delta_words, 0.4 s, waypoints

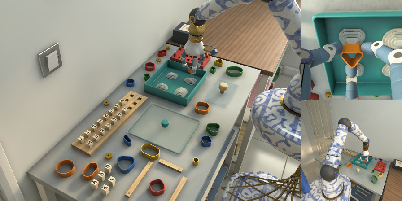R 201 788 1185, 0 100 0, -87 0 -50, 32, tips 0 -25 147, 21 12 147, -20 11 146. Base. Camera 864, 1 64 77, 100 -2 0

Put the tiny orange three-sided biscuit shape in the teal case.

R left 1 down 3 away 2 tipaway 0 close 15t500504499i495497498m504498499 B500500500
